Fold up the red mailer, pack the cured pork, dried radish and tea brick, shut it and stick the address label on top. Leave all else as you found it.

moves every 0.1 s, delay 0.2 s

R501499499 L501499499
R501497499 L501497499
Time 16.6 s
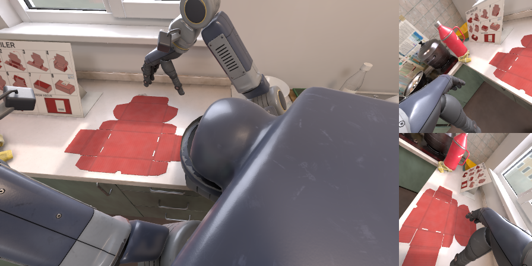C549 R473574360500600500408500540096t515488623i521606624m504606625r487607622l472604602e548580345 L416576283500600500592500460096t515512623i521394624m504394625r487393622l472396602e493576256 E434549

R500492498e500493500 L500492498e500493500
R500485498e500486499 L500486498e500486500
R500479498e500481500 L500480498e500480500
R501475498e499478501 L501475498e499477501
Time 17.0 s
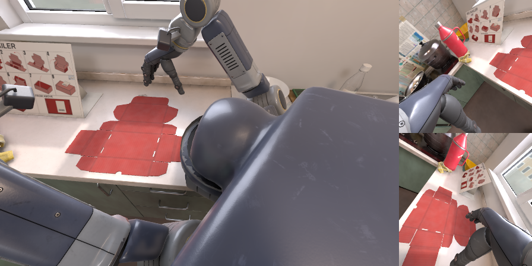C549 R473573360500600500408500540096t515488623i521606624m504606625r487607622l472604602e548579345 L416576282500600500592500460096t515512623i521394624m504394625r487393622l472396602e493576256 E434549

R501473499e499476502 L501473499e499476501
R500477499e500478501 L500477499e499478501
R500481499e500482500 L500482499e500482500
R501481498e500483499 L500482498e500483500
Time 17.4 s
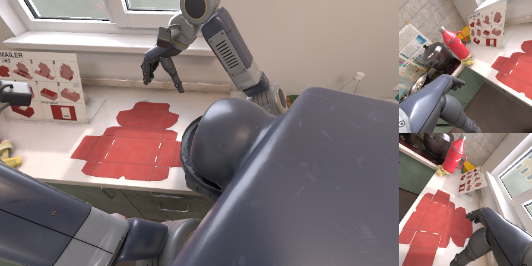C549 R473572360500600500408500540096t515488623i521606624m504606625r487607622l472604602e548578346 L416574283500600500592500460096t515512623i521394624m504394625r487393622l472396602e493574257 E434549

R501480498e500482499 L501481498e500481499
R501479498e501481499 L501479498e501480500
R501479499e500480500 L501479499e500480500
R500480499e500481500 L500480499e500481500
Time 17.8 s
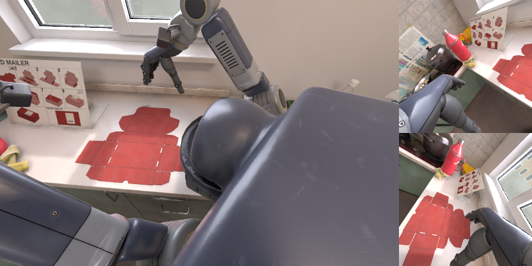C549 R473572360500600500408500540096t515488623i521606624m504606625r487607622l472604602e548578346 L416574282500600500592500460096t515512623i521394624m504394625r487393622l472396602e493575257 E434549

R500480499e500482500 L500481498e500481500
R500482498e500483499 L501482498e500482500
R501486498e501486497 L501486498e502485498
R501492498e503493497 L501493499
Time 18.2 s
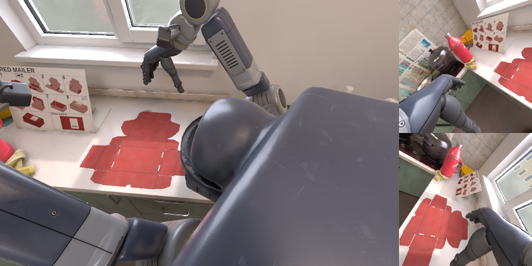C549 R473572360500600500408500540096t515488623i521606624m504606625r487607622l472604602e548578346 L416574282500600500592500460096t515512623i521394624m504394625r487393622l472396602e493575256 E434549

Re501499499 L501498499
hold
hold
hold
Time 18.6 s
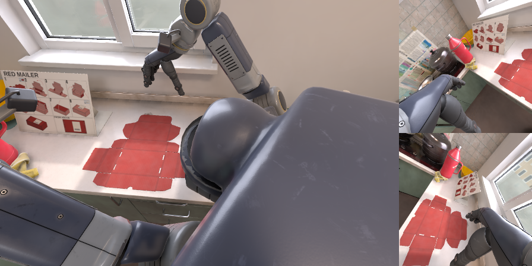C549 R473574360500600500408500540096t515488623i521606624m504606625r487607622l472604602e548580345 L416576283500600500592500460096t515512623i521394624m504394625r487393622l472396602e493576256 E434549

hold
R501499498 B500501497
B501505491
B503509483
B504513475
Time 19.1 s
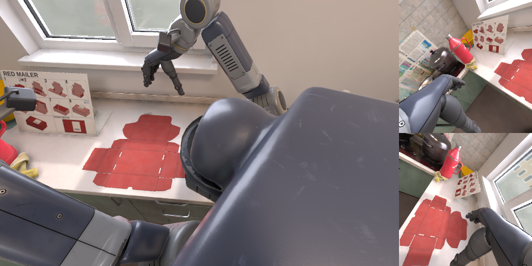C549 R473574360500600500408500540096t515488623i521606624m504606625r487607622l472604602e548580344 L416576282500600500592500460096t515512623i521394624m504394625r487393622l472396602e493576256 E434549

B505517468
B506521460
B508524453
B509527446
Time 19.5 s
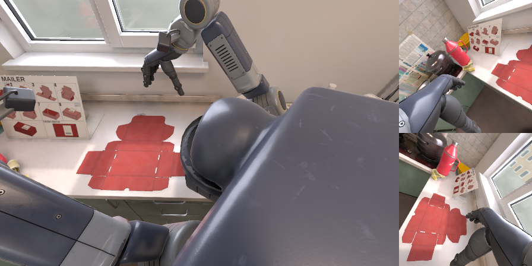C549 R473574359500600500408500540096t515488623i521606624m504606625r487607622l472604602e549580343 L416576282500600500592500460096t515512623i521394624m504394625r487393622l472396602e493576255 E434549

B510530441
B511533436
B512535431
B513537427
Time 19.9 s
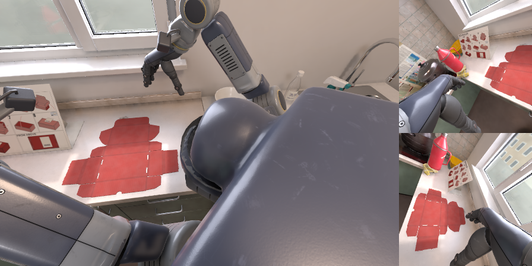C549 R473574360500600500408500540096t515488623i521606624m504606625r487607622l472604602e549580342 L416576282500600500592500460096t515512623i521394624m504394625r487393622l472396602e493576255 E434549

B513538424
B514540421
B514541420
B514541419
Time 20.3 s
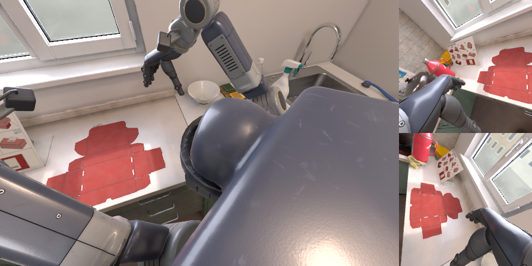C549 R473574360500600500408500540096t515488623i521606624m504606625r487607622l472604602e550580342 L416576283500600500592500460096t515512623i521394624m504394625r487393622l472396602e493576255 E434549

B514540419
B514540420
B514540422
B514539424
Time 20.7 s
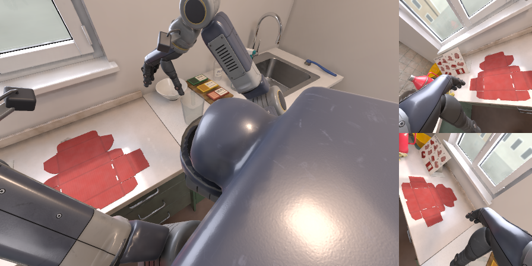C549 R473574360500600500408500540096t515488623i521606624m504606625r487607622l472604602e550580342 L416576283500600500592500460096t515512623i521394624m504394625r487393622l472396602e493576255 E434549

B513537428
B511534432
B511532436
B510530441
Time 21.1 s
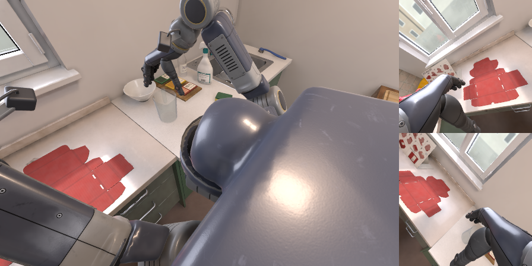C549 R473574360500600500408500540096t515488623i521606624m504606625r487607622l472604602e550580343 L416576283500600500592500460096t515512623i521394624m504394625r487393622l472396602e493576255 E434549

B509527448
B507523454
B506520461
L501499499 B505516469
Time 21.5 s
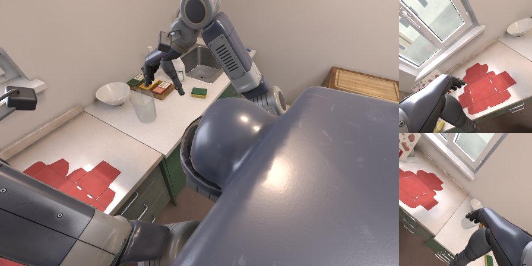C549 R473574360500600500408500540096t515488623i521606624m504606625r487607622l472604602e549580344 L416576283500600500592500460096t515512623i521394624m504394625r487393622l472396602e493576256 E434549

B504512476
B502508484
B501504492
hold
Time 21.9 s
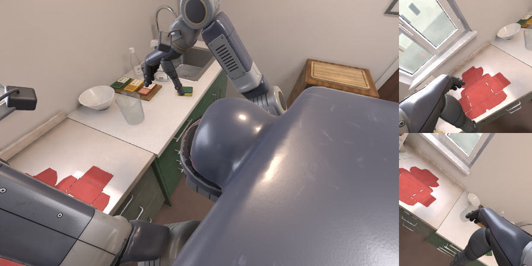C549 R473574360500600500408500540096t515488623i521606624m504606625r487607622l472604602e549580345 L416576283500600500592500460096t515512623i521394624m504394625r487393622l472396602e494576256 E434549

hold
hold
hold
hold
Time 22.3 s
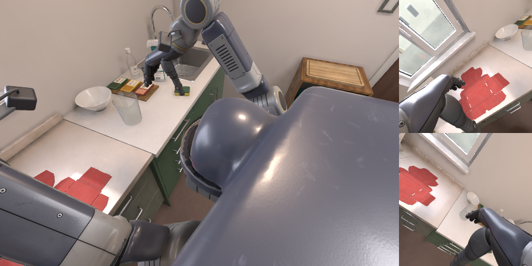C549 R473574360500600500408500540096t515488623i521606624m504606625r487607622l472604602e548580345 L416576283500600500592500460096t515512623i521394624m504394625r487393622l472396602e493576256 E434549

L500499498
L497498501500501501500
L490497505500501504500e491504502
L483495508500502506500e482507504
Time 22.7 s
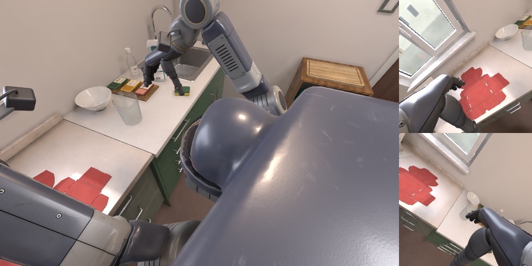C549 R473574360500600500408500540096t515488623i521606624m504606625r487607622l472604602e548580345 L416576283500600500592500460096t515512623i521394624m504394625r487393622l472396602e493576256 E434549

L477494510500503507500e476510505
L471495512499503508500e472513504
L465497514498504510500e466513503
L461500515497505510500e461515501
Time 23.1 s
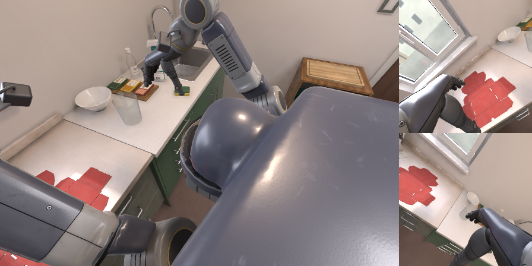C549 R473574360500600500408500540096t515488623i521606624m504606625r487607622l472604602e548580345 L406574287491600499590508456096t515512623i521394624m504394625r487393622l472396602e483580258 E434549

L457505514496506509500e456517498
L453511512495506509500e453518494
L450520509493506507500e452519489
L449529504492506505500e452519485
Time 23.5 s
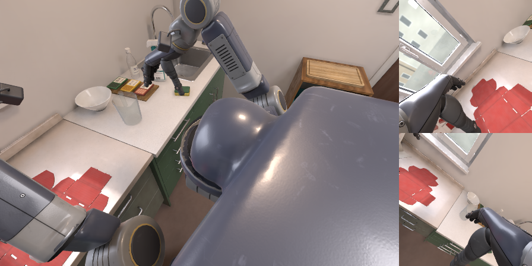C549 R473574360500600500408500540096t515488623i521606624m504606625r487607622l472604602e548580345 L387575294476597494584517449096t515512623i521394624m504394625r487393622l472396602e464587257 E434549

L448538498492505502500e453520480
L448547490492505499500e454519475
L450554482492504497500e458519471
L454559475493503495500e462518469
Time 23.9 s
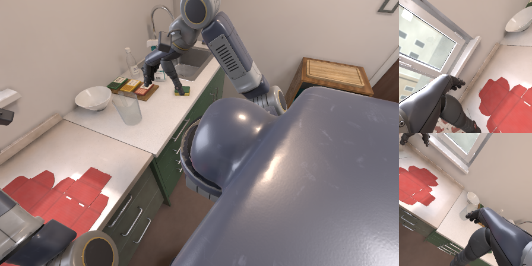C549 R473574360500600500408500540096t515488623i521606624m504606625r487607622l472604602e548580345 L364589295471594483579514440096t515512623i521394624m504394625r487393622l472396602e443594249 E434549

L460563469494501493500e467518467
L466563463495500491500e472516467
L472560460496499491500e477514468
L479555461498498491500e482512471
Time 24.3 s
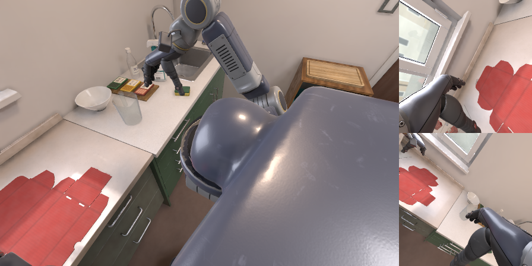C549 R473574360500600500408500540096t515488623i521606624m504606625r487607622l472604602e549580345 L345616283479594473577499437096t515512623i521394624m504394625r487393622l472396602e428602235 E434549

L485549463499498491500e486510474
L490541467499498493500e489508478
L494531473499498495500e493505483
L497521480500498496500e495503488
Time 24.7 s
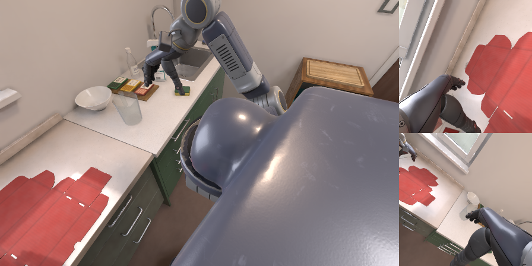C549 R473574360500600500408500540096t515488623i521606624m504606625r487607622l472604602e549580345 L337640267493595469578485439096t515512623i521394624m504394625r487393622l472396602e422607223 E434549

L499511488
L500504495500499499500
hold
hold
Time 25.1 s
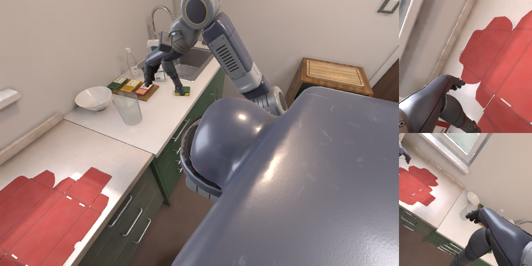C549 R474574360500600500408500540096t515488623i521606624m504606625r487607622l472604602e549580345 L336648260499595468578481441096t515512623i521394624m504394625r487393622l472396602e421608220 E434549

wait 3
L501499498
hold
L501499498
hold
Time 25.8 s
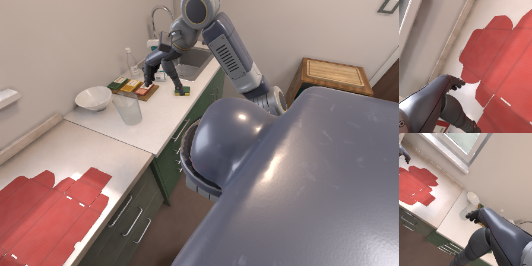C549 R473574360500600500408500540096t515488623i521606624m504606625r487607622l472604602e549580345 L336648259499595468579481441096t515512623i521394624m504394625r487393622l472396602e421608220 E434549

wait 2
R500499500
R497498502501500501500
R492496505501500503500e492503504
R488494508501501504500e485505507
R484493512502501504500e481505509
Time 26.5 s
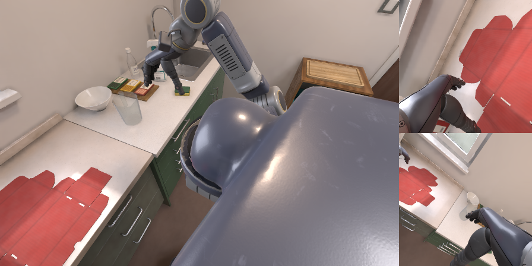C549 R472574361499600500408499540096t515488623i521606624m504606625r487607622l472604602e547580346 L336648259499595468579481441096t515512623i521394624m504394625r487393622l472396602e421608220 E434549

R480493515503501505500e478506509
R475492516503501506500e473507510
R471492518502501507500e468507510
R468494519502502507500e465509508
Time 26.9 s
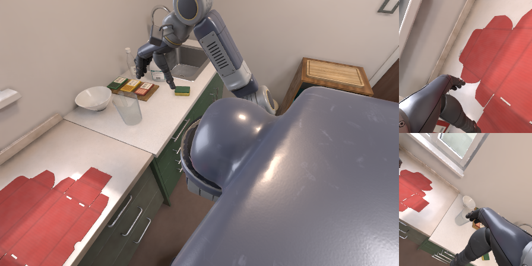C549 R464571367492600503409491541096t515488623i521606624m504606625r487607622l472604602e537583350 L336648259499595468579481441096t515512623i521394624m504394625r487393622l472396602e421608220 E434549

R465496520502502507500e461511506
R461499520501502506500e457511505
R457503519500502505500e454511502
R454508516500502503500e452512498
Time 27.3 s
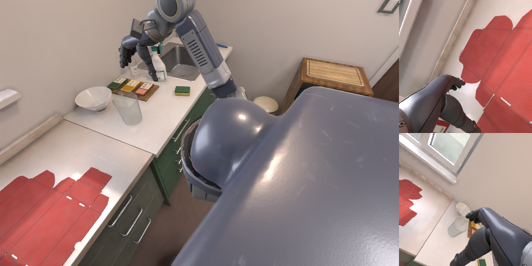C549 R448569377482598505412481543096t515488623i521606624m504606625r487607622l472604602e520587353 L336648259499595468579481441096t515512623i521394624m504394625r487393622l472396602e421608220 E434549

R452514512500502502500e451513493
R450520508500502500500e451514489
R448527503500502498500e451513485
R447534497500501496500e452514480
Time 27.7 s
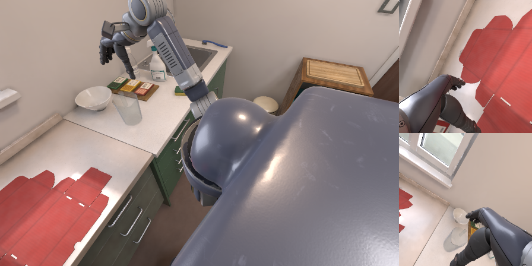C549 R427574384478598504414479546096t515488623i521606624m504606625r487607622l472604602e499592350 L336648259499595468579481441096t515512623i521394624m504394625r487393622l472396602e421608219 E434549

R448539490500500494500e454514475
R449544483501499492500e456513472
R452548476502497490500e460512469
R456550470503496489500e463511466
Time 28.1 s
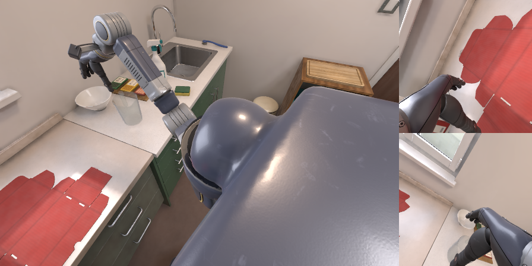C549 R404590382486599503413486547096t515488623i521606624m504606625r487607622l472604602e479598340 L336648259499595468579481441096t515512623i521394624m504394625r487393622l472396602e421608219 E434549

R459549466503495489500e467510464
R463546462504495490500e471509464
R466543460504494492500e475508464
R469540459504493493500e478506465
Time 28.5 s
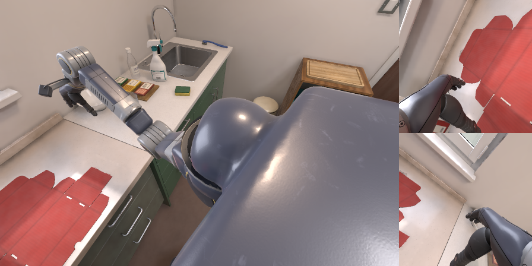C549 R385612369503600505408500540096t515488623i521606624m504606625r487607622l472604602e465602325 L336648259499595468579481441096t515512623i521394624m504394625r487393622l472396602e421608220 E434549

R474537459504493493500e482504467
R479534459504493494500e485503469
R483533460504492494500e488503471
R487530462504492494500e491502474
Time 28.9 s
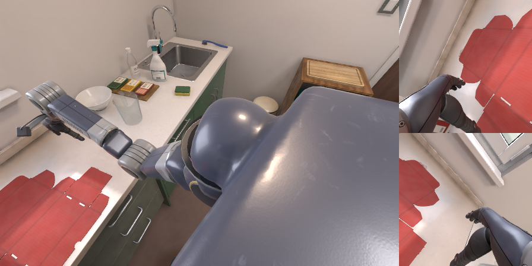C549 R373630352514598512405509531096t515488623i521606624m504606625r487607622l472604602e457605310 L336648259499595468579481441096t515512623i521394624m504394625r487393622l472396602e422608220 E434549

R490525465503493495500e493501477
R493521470503494496500e495501481
R496518475503494497500e496501485
R498513481502495498500e497500489
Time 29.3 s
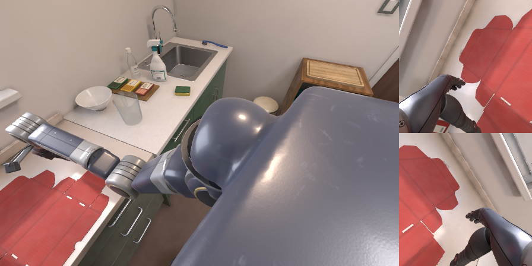C549 R367643336521596519404517521096t515488623i521606624m504606625r487607622l472604602e454606300 L336648259499595468579481441096t515512623i521394624m504394625r487393622l472396602e422608220 E434549

R499507488501497499500e498499493
R500503494
hold
hold
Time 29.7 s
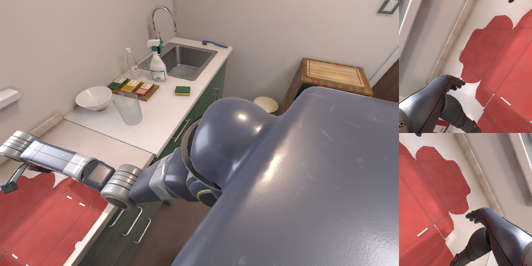C549 R366648329522595523403519515096t515488623i521606624m504606625r487607622l472604602e454607296 L336648259499595468579481441096t515512623i521394624m504394625r487393622l472396602e422608220 E434549

hold
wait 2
R503498500
hold
hold
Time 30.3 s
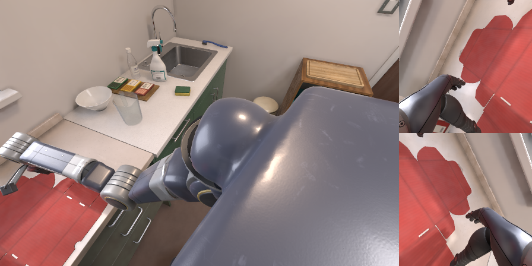C549 R366648329522595523403519515096t515488623i521606624m504606625r487607622l472604602e454607296 L336648259499595468579481441096t515512623i521394624m504394625r487393622l472396602e422608220 E434549

R501499499
hold
E501500
E514501
E539502
E572503
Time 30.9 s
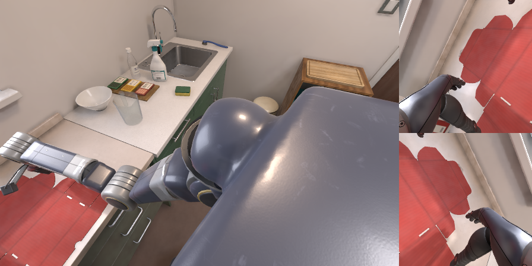C549 R367648331522595522403519517096t515488623i521606624m504606625r487607622l472604602e455607296 L337648262499595468578481440096t515512623i521394624m504394625r487393622l472396602e421608221 E435549

E603505
E627506
E640507
E642506
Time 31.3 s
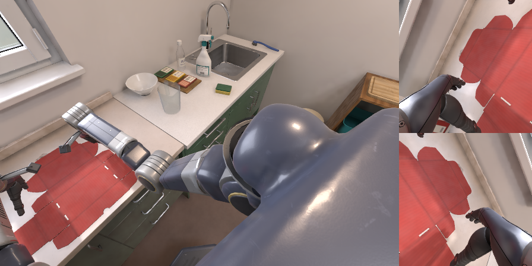C550 R415648374529595512417519552096t515488623i521606624m504606625r487607622l472604602e483607309 L361648322487595471549481415096t515512623i521394624m504394625r487393622l472396602e423608252 E457550

E632506
E611505
E580504
hold
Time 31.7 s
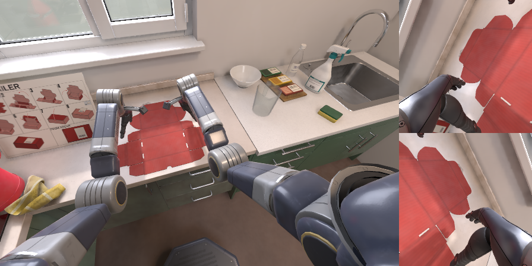C551 R509647398531595494460519590096t515488623i521606624m504606625r487607622l472604602e529606306 L435647385473595483494481402096t515512623i521394624m504394625r487393622l472396602e448607292 E491552

hold
hold
hold
hold
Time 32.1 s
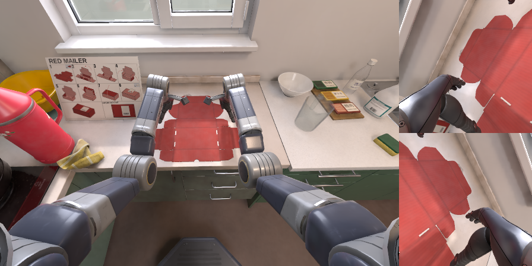C552 R535647395530595489474519595096t515488623i521606624m504606625r487607622l472604602e540606301 L459647393471595487479481404096t515512623i521394624m504394625r487393622l472396602e458607299 E500552

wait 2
R499508499t500501500i500499500r500498500l500498501 L500508499t500499500i500501500r500503500l500502501
R498517500t500510503i500495502m500497501r500495500l500497502 L500518500500501500500t500490503i500505502m500503501r500505500l500504502
R498521501t500502501i500498501m500497500r500497500l500499501 L499522500t500498501i500502501m500503500r500503500l500501501
R498520501t500504501i500496501m500496500r500496500l500499501 L499520501t500491502i500506502m500501500r500504500l500502501
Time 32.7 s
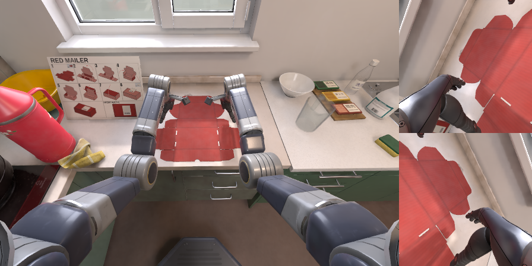C552 R535650395530595489474519595096t515489623i521604625m504606625r488605622l472603603e541606300 L460650393471595487478481404096t515511623i521396625m504394625r488395622l472397603e458608299 E500552

R498520500t500501500m500496500l500497501 L499520500t500478503i500512503m500504501l500502501
R499519497500500500500t500503501i500501500m500500499r500499500l500499501 L499518498501500500500t500498500i500502500m500504500r500503500l500501500
R500511486t500515502i500498500m500497500 L500511488r500502500
R500502473t500496499i500506498m500502500r500503500l500501499 L501503476t500509497i500495498m500503499r500504500l500502501
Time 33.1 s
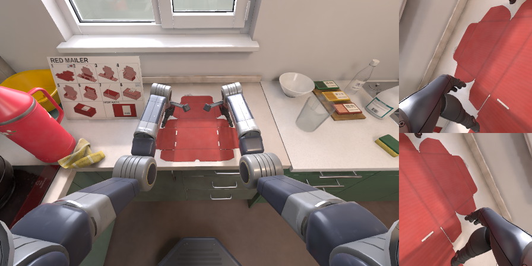C552 R534659395530595489474519595090t515494625i521596627m504601626r488600622l472600605e541607300 L459659394470595487478480405077t515494627i521405627m504398626r488400622l472400604e457609298 E500552

R500499463l500502499 L501501467t500502498m500504499l500504502
R501499459t500487497i501511497m500505500r500505500l500503498 L501501463t500497501i501495499m500501500r500501500l500503502
R502499459l500502499 L501501463t500493501i500499499m500502500r500502500l500503502
R502500459i501507498m500503500l500502499 L501501463t500493501m500502500r500502500
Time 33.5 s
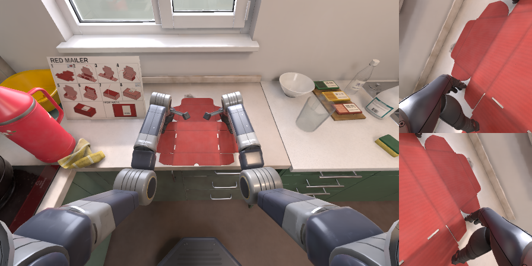C552 R534661384530595489474519595093t515492624i521599626m504603625r488603622l472602603e542619287 L459661384471595489478482404084t515502624i520404627m504403625r488404622l472403606e457619287 E500552

R501500460i500504499 L502501463r500502500
R501500463 L502501466
R500499477i500499500 L501501478t500499500r500501500
Rt500499500 Li501498499
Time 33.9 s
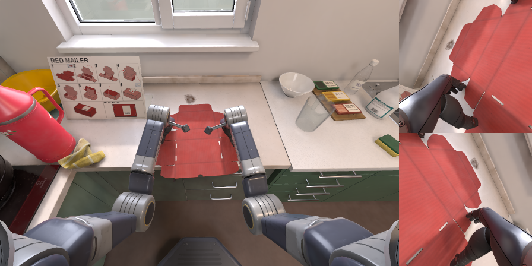C552 R535661366530595490474518595096t515488623i521608623m504606626r487607622l472605602e544628273 L460661369471595489478482404075t515495626i520405627m504405625r488406622l472405607e455627274 E500552

R500500500 Li501498499
Ri500502500 Lt500499500i501498499m500501500
Ri500503499 Lt500498500i501498499
Ri500503499 Lt500497500i501498499m500501500l501501500
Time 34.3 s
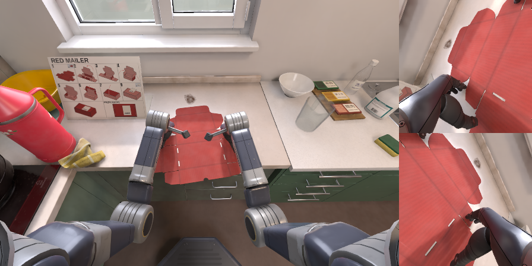C552 R535660363530595489474519595096t515487623i521603625m504606625r487607622l472605602e544628272 L460661366471595489478482404074t515495626i520407628m504405625r488406622l472405607e455627273 E500552

Lt500496500i501499499m500502500r500501500
Lt500495500i501501499m500502500l500501500
Ri500501500 Lt500494499i501502499m500503500r500502500
R500500499 Lt500494499i501503499m500503500r500502500l500501501
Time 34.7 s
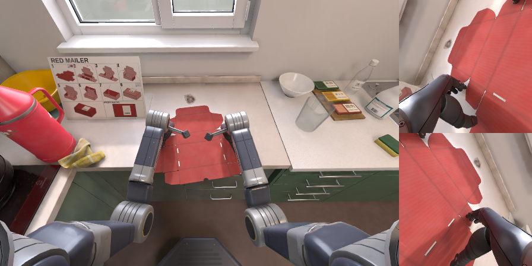C552 R535660363530595489474519595096t515488623i521606624m504606625r487607622l472605602e544628272 L460661366471595489478482404069t515491626i520407628m504407625r488407621l473406607e455627273 E500552

Lt500494499i501503498m500504500r500504500l500503501
Lt500510499i501501497m500501500r500501500l500502501
R501498501500498500500 Li501501498
R504492507500491500500 Lt500510500i501501498
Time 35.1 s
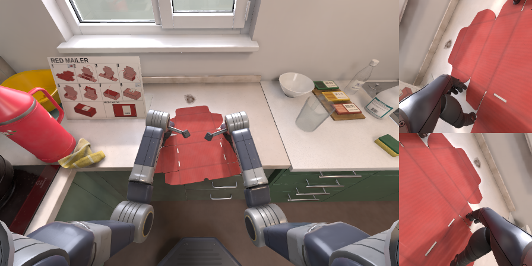C552 R535661363530595489474519595096t515488623i521606624m504606625r487607622l472605602e544628272 L460661366471595489478482404059t515484625i520409626m504411625r488410621l472409608e455627273 E500552

R506489513500488500500 L500501498
R503491519500491500500i500501500 Li501502500
R499496522500495500500
R497499523 Li501502501
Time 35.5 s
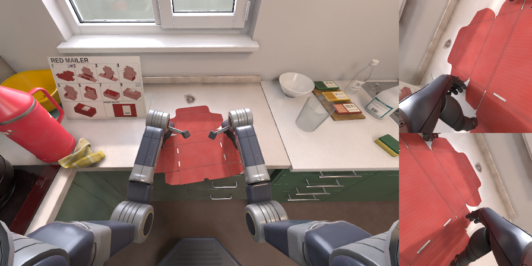C552 R536658367531595492463519591096t515488623i521605624m504606625r487607622l472605602e545626277 L460662366471595489478481404071t515496624i521409624m504410625r488409621l472408608e455627273 E500552

R496503519
R498510510 Li501502501
R500513499501501500500 Lt500498500i501505501m500501500r500503500l500502501
R502507488501502500500 L502501499t500489500i500508501m500503500
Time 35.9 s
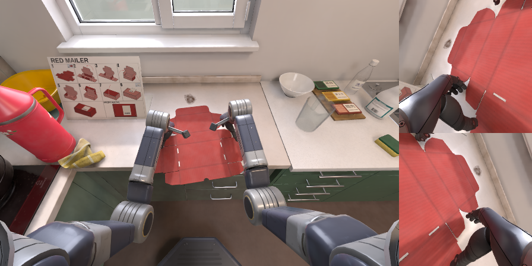C552 R535659376531595493460520590096t515488623i521606624m504607625r487607622l472605602e544622284 L460661365471595489478482404071t515496624i521410625m504410625r488409621l472408608e455627273 E500552

R503501481500504500500 L504502500t501478499i500514500m500506500r500505500l500504501
R503500478500506500500i501499501 L504503501t502465494i500521498m500511499
R502500477500507500500 L504502501t502471493i500519498m500512499r500505500l500504500
R502500478499508500500i500497501 L504501502t499515501i500494500m500501500
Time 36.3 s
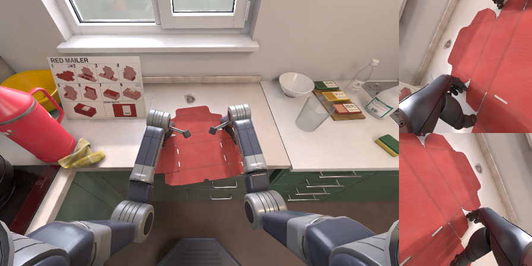C552 R536661371531595492465519592096t515488623i521608623m504607625r487607622l472605602e545626277 L461662366471595489478482404047t516480624i520420625m504415625r488414621l473413610e456627274 E500552

R503500481499507499500 L504500502i500485501l500500499
Lm500496501l499497498
R500501497 Li501489501l499496498
Li501491501l499496498
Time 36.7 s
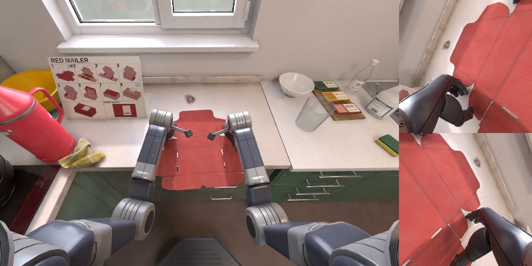C552 R537661363530595489474519595096t515488623i521604625m504607625r487607622l472605602e545628272 L463662367471595488478481404048t515484624i520424624m504419625r488418621l474420611e456626275 E500552

Ri501502500 Li501491501l499496498
L500498497501499498500t500497500i501498501r500503500l499497498
Ri501503499 L500489490505495495500t500491500i501503501m500502500l499499498
R501501500i501503499 L503483479509493493500t501481498i500512499m500505499r500504500l499501498
